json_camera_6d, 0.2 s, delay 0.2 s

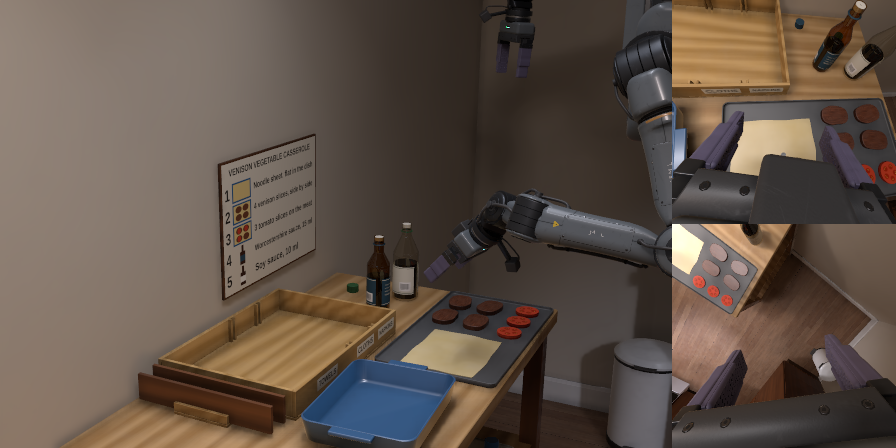R 452 -396 2244, -7 96 27, -32 -28 91, 94. L 234 93 1858, -50 57 65, 66 -24 71, 94. Base. Camera 790, 0 -96 -27
{"right": {"position": [0.452, -0.396, 2.244], "rotation": [-0.946, 0.023, -0.324, -0.317, -0.283, 0.905], "gripper": 0.094}, "left": {"position": [0.234, 0.093, 1.858], "rotation": [-0.561, -0.788, 0.253, 0.658, -0.240, 0.714], "gripper": 0.094}, "base": [0.000, 0.000, 0.000]}

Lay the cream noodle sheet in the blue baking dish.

{"right": {"position": [0.452, -0.395, 2.244], "rotation": [-0.946, 0.024, -0.324, -0.317, -0.283, 0.905], "gripper": 0.094}, "left": {"position": [0.270, 0.142, 1.811], "rotation": [-0.678, -0.685, 0.265, 0.562, -0.252, 0.787], "gripper": 0.094}, "base": [0.000, 0.000, 0.000]}
